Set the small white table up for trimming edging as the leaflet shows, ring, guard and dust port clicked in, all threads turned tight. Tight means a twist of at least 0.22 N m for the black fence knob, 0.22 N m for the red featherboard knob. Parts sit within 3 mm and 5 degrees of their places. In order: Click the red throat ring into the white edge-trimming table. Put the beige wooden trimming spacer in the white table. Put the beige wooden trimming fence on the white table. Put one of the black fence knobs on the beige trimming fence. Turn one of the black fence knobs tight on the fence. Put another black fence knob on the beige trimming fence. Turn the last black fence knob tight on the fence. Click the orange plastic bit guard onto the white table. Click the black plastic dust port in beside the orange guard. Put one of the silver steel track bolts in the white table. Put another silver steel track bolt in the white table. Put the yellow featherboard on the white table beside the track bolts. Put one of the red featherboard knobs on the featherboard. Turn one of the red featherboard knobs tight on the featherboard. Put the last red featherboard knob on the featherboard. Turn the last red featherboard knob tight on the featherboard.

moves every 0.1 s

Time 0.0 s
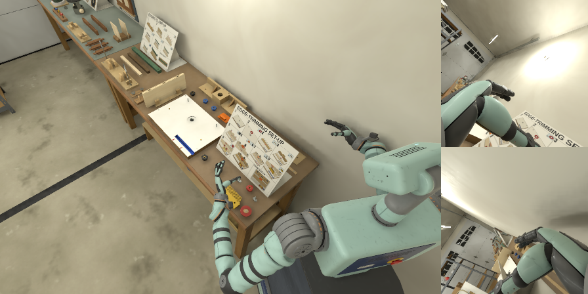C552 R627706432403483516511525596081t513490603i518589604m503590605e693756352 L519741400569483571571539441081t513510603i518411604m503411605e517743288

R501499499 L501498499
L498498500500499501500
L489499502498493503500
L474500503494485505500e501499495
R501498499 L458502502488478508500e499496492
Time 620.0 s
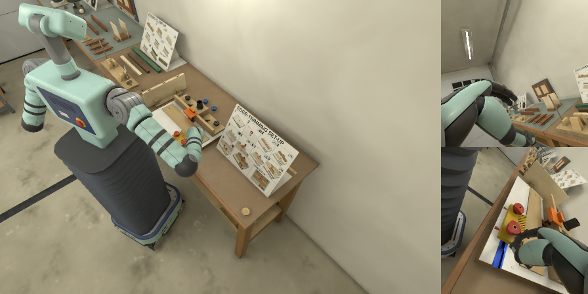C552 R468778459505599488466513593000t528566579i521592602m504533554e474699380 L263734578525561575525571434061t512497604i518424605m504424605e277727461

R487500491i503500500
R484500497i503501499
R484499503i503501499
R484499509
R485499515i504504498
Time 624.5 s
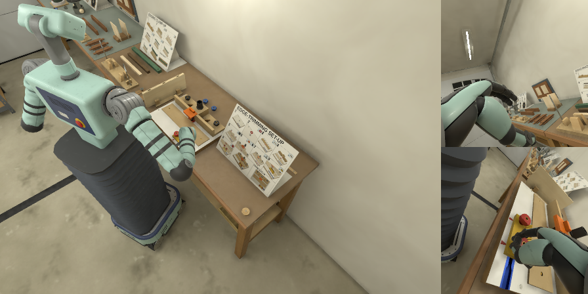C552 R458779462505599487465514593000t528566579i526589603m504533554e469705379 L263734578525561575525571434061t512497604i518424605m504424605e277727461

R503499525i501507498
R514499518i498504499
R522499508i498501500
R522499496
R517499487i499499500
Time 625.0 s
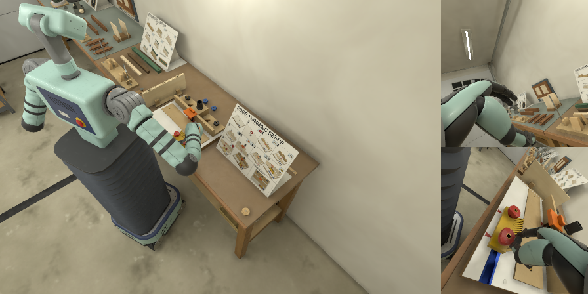C552 R466779468505599487465514593000t528566579i525593602m504533554e474706385 L263734579525561575525571434061t512497604i518424605m504424605e277727461

R510499483i499500500
R504499483
R498499485i500499500
R494499487i501499500
R489499490i502498500
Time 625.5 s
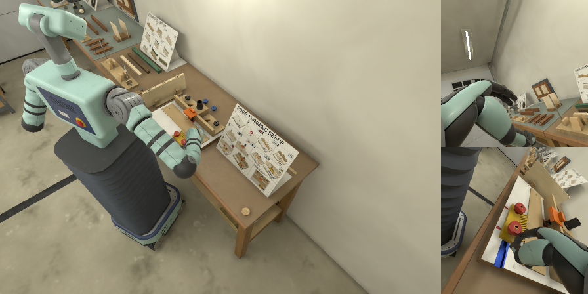C552 R467779459505599487466514593000t528566579i521592602m504533554e473700379 L263734578525561575525571434061t512497604i518424605m504424605e277727461

R485500494i503499500
R483500500e491509497
R483499506i504503499e491513500
R484498513i505505499
R487499518i504507498
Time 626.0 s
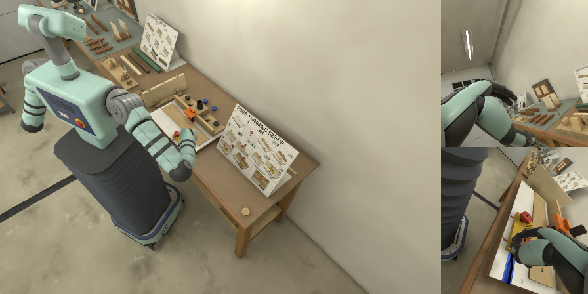C552 R460779459505599487465514593000t528566579i525586604m504533554e469704378 L263734578525561575525571434061t512497604i518424605m504424605e277727461

R495499523i502507498
R501499525i499504498
R503499516i498501500
Ri498500500
hold
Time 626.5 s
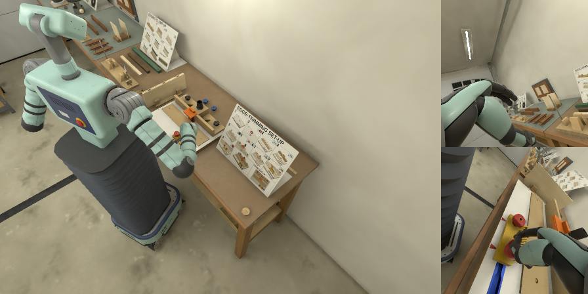C552 R459779468505599487465514593000t528566579i525593602m504533554e470709384 L263734579525561575525571434061t512497604i518424605m504424605e277727461

hold
hold
R500499501
R506499502
R517499504
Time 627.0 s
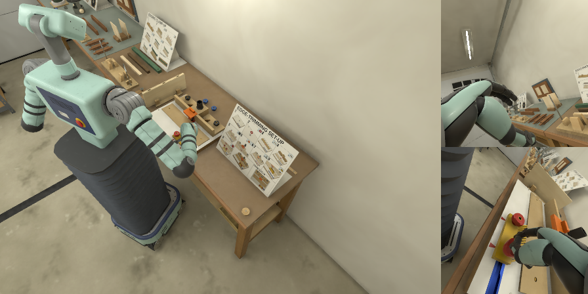C552 R461779468505599487465514593000t528566579i525592602m504533554e471709384 L263734578525561575525571434061t512497604i518424605m504424605e277727461

R522499500
R520499491
R514499485
R507499483
R501499483i500498501
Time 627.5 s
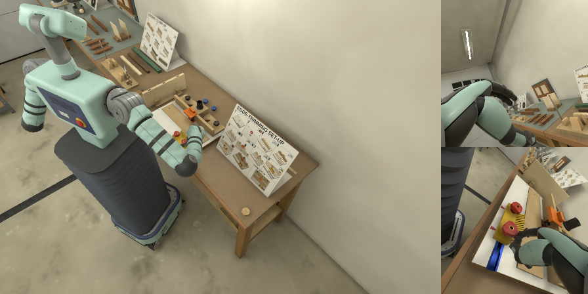C552 R469779462505599487466514593000t528566579i523594601m504533554e474703382 L263734578525561575525571434061t512497604i518424605m504424605e277727461

R496500485
R491500488e492499489
R486499492
R484499497i503500500
R483499503i504502499
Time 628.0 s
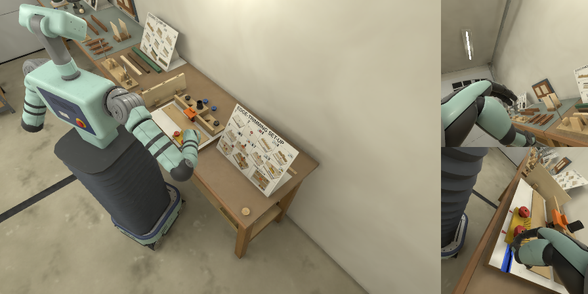C552 R463779457505599487466514593000t528566579i522588604m504533554e470702377 L263734578525561575525571434061t512497604i518424605m504424605e277727461

R484499510i503503499
R486499515i504506498
R491499521
R498499525i501508497
R508499522i500505498
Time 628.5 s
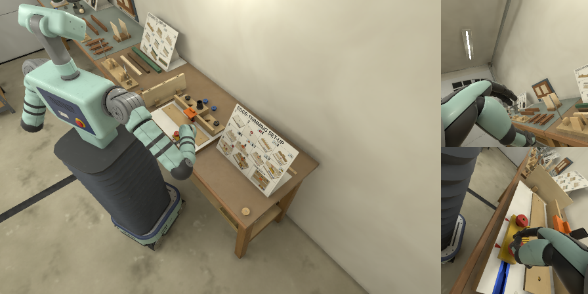C552 R459780467505599487465514593000t528566579i526593602m504533554e469709382 L263734578525561575525571434061t512497604i518424605m504424605e277727461

R519499514i498502499
R523499502i498499501
R520499490i498498501
R513499484e501488489
R507499483e497490487
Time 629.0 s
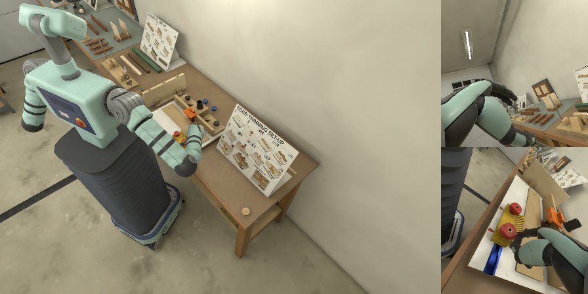C552 R468780464505599487465513593000t528566579i524593602m504533554e473705383 L263734578525561575525571434061t512497604i518424605m504424605e277727461

R501499484
R496499485i501499500
R491499488
R486499492
R484499498
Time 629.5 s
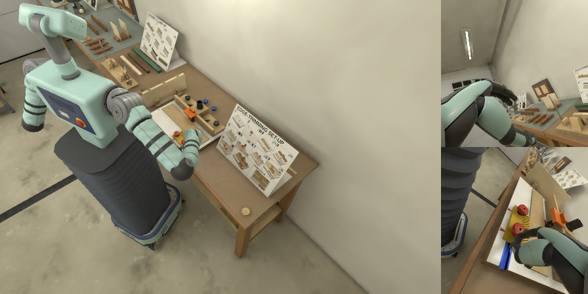C552 R465780457505599487466514593000t528566579i522589603m504533554e471701377 L263734578525561575525571434061t512497604i518424605m504424605e278727461

R484499504i504502499
R485499509
R485498515i503504499
R490498521i501505498
R499499525i501506498
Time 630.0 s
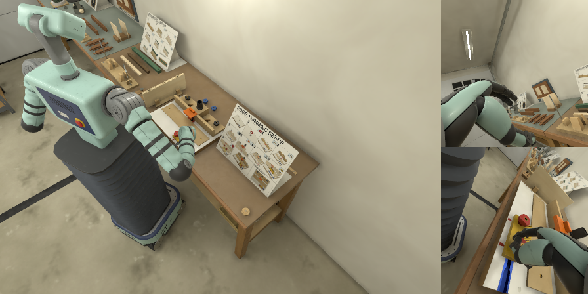C552 R458779463505599487465514593000t528566579i526590603m504533554e468707380 L263734578525561575525571434061t512497604i518424605m504424605e277727461

R509499522i499504499
R518499513i498502500
R522499502e508495503
R520499491i499499500
R514499484
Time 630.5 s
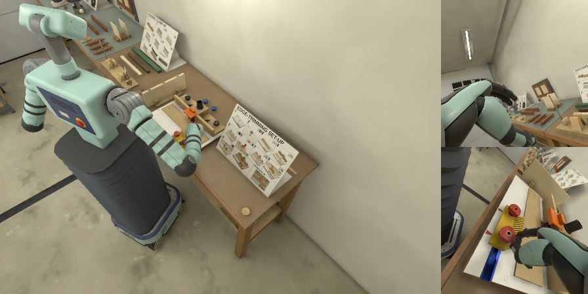C552 R467780466505599487465514593000t528566579i524593602m504533554e472707384 L263734579525561575525571434061t512497604i518424605m504424605e277727461

R507499482
R500499484
R496499486
R491499488i502499501
R486499491i502498501
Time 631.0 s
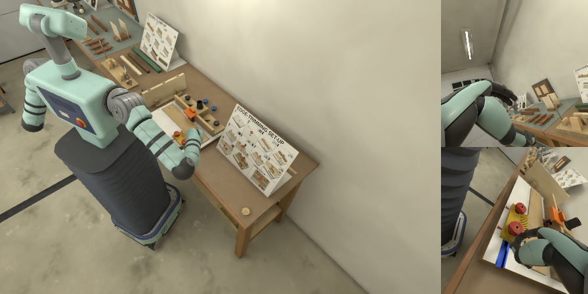C552 R467779459505599487466514593000t528566579i519593602m504533554e471702378 L263734579525561575525571434061t512497604i518424605m504424605e277727461

R483499496i506499501
R482499503
R484496509i504502499
R484492514i503506498
R488485514i502508497e497507504
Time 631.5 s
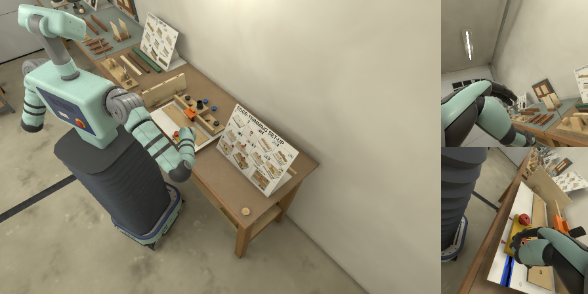C552 R459778460505599487466514593000t528566579i526589603m504533554e468705378 L263734578525561575525571434061t512497604i518424605m504424605e277727461

R493478509i500505498
R497480504i498501499
R499489501
Ri499499500
hold
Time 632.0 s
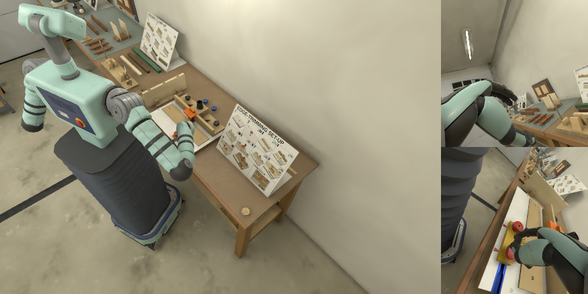C552 R457771462505599487465514593000t528566579i524592602m504533554e469704378 L263734578525561575525571434061t512497604i518424605m504424605e277727461

hold
Rt500499502
Rt499487513i499499501m500499510
Rt494460526i497498502m500508532
R500499500t488437523i496497502m501535547
Rt488440512m501555539
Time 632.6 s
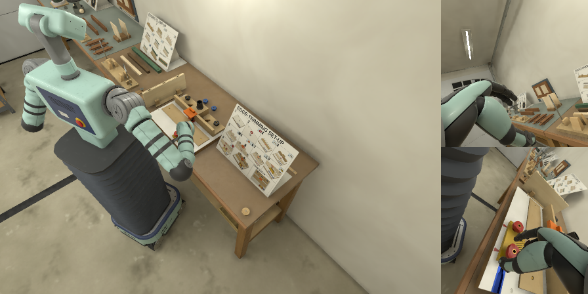C552 R457771462505599487465514593020t523533604i522591603m504540586e469704378 L263734578525561575525571434061t512497604i518424605m504424605e277727461

Rt490458500m501543520
Rt494478496m501526503
Rm500512499
hold
hold
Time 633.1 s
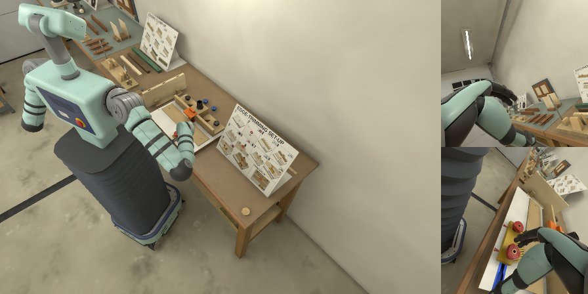C552 R457771462505599487465514593081t513490603i520589604m505589605e469704378 L263734578525561575525571434061t512497604i518424605m504424605e277727461

Rm500501500
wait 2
R501499502500496500500t500509501i500491501m500495500
R501500503501491501500t500514501i500485501m500490500
R500500504501487502500t500515501i500484501m500488500
R500500505501484502500t500512500i500493500m500488500
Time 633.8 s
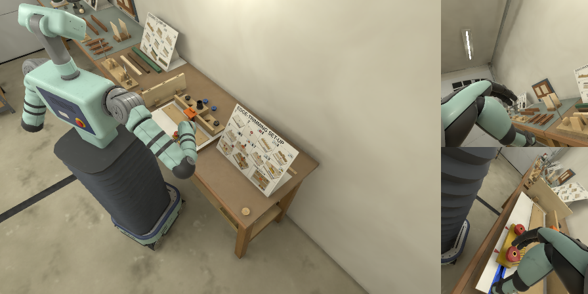C552 R457771463505599489454512588064t513502604i520576605m505581605e473702380 L263734578525561575525571434061t512497604i518424605m504424605e277727461

R500500506501483502500t500506500i500494500m500489500
R501499506501483502500t500504500m500495500
R500499505501482502500i500498500m501500500
R500500505501483501500t500508500i499497501m500499500
R500500505500483501500t500501500i500499500m500498500
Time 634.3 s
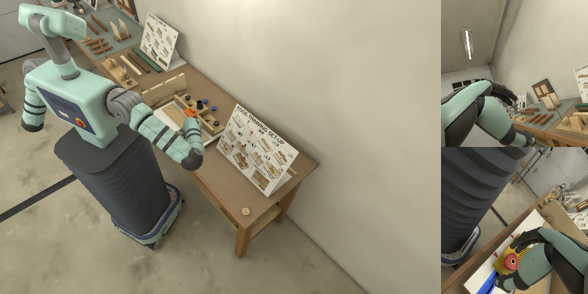C552 R457772466505600492430509571050t513509604i520570605m505573605e480700388 L263734578525561575525571434061t512497604i518424605m504424605e277727461

R500499505500483502500t500504500i500497500m500497500e505504514
R500499505501483502500t500497500i500501500
R500500505501483502500i500501500
R500500505501483502500
R500500505501483502500
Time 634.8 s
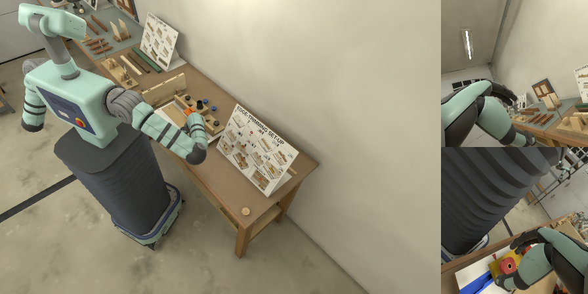C552 R457772469504600496409505541047t513510604i520569605m506570605e483702396 L263734578525561575525571434061t512497604i518424605m504424605e277727461

R500500506501483502500
R500500505500483502500
R500499505500483501500
R500499505501483501500
R500500505501483502500
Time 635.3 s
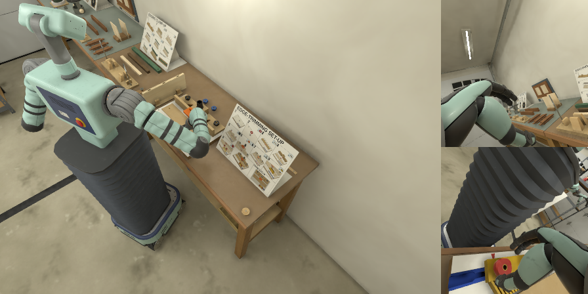C552 R456773471502600498401502513048t513509604i520569605m506570605e485704405 L263734579525561575525571434061t512497604i518424605m504424605e277727461

R500501505501485502500
R500504503500489501500
R500508502500493500500
R500511501500496500500
R500512500
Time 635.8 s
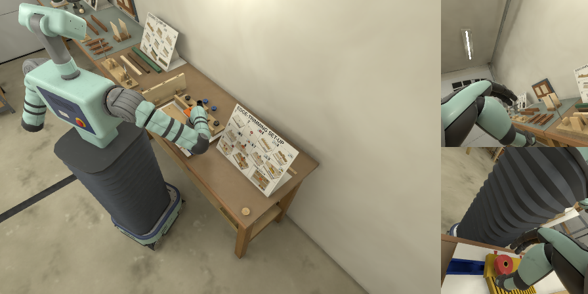C552 R456777473500600500400500490048t513509604i520569605m506570605e484707412 L263734579525561575525571434061t512497604i518424605m504424605e277727461

R500510500
R500508500
R500504500
hold
hold
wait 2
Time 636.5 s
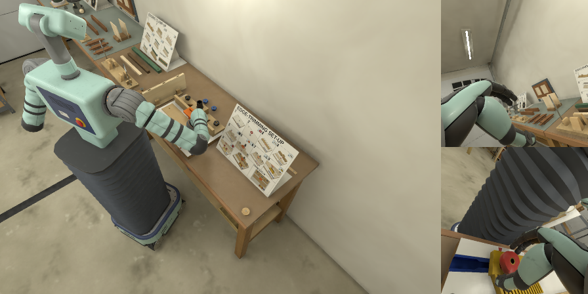C552 R456781473500600500400500490048t513509604i520569605m506570605e483709412 L263734579525561575525571434061t512497604i518424605m504424605e277727461

hold
R500498499
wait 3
Rt500505500i500495500m500495500
hold
Rt500505500i500495500m500495500
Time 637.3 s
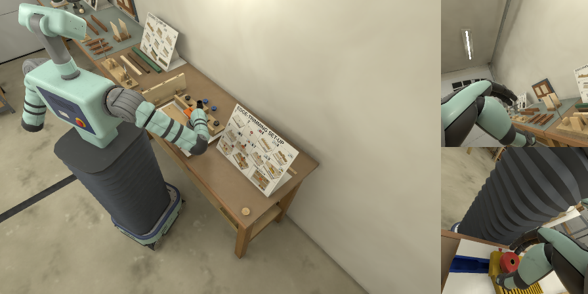C552 R456781473500600500400500490041t513512605i520566605m506566605e483709412 L263734579525561575525571434061t512497604i518424605m504424605e277727461

Rt500504500i500495500m500495500
Rt500504500i500495500m500495500
Rt500504500i500495500m500495500
Rt500504500i500495500m500495500
Rt500499500i500495500m500501500
